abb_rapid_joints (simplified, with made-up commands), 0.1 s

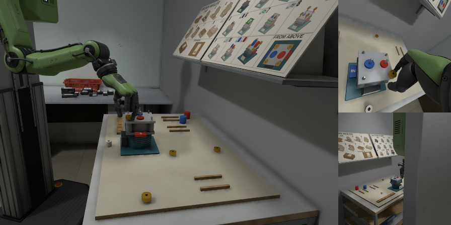R joints 16 8 90 -70 12, 580 -230 967, 0 -1 -100, 98 -21 0, 19, tips 16 25 125, 15 74 126, 6 43 74, -10 40 66. Torso joints 884. Base. Camera 841 -851 1193, -17 94 -30, 98 20 7
MoveAbsJ [16.2,8.1,89.9,-69.6,12.5], v10, fine, tool0;
g_MoveTo 18.9;
Set_thumb [15.5,24.8,124.5];
Set_index [15.2,74.0,126.1];
Set_middle [6.1,43.3,74.3];
Set_ring [-9.9,40.2,66.0];
Set_torso [884.0];
Set_base [0.0,0.0,0.0];

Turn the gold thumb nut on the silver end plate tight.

MoveAbsJ [18.6,9.1,86.0,-68.6,12.8], v200, fine, tool0;
g_MoveTo 16.0;
Set_thumb [15.2,24.4,124.5];
Set_index [14.2,67.0,125.1];
Set_middle [6.5,43.1,73.9];
Set_ring [-9.9,39.9,65.5];
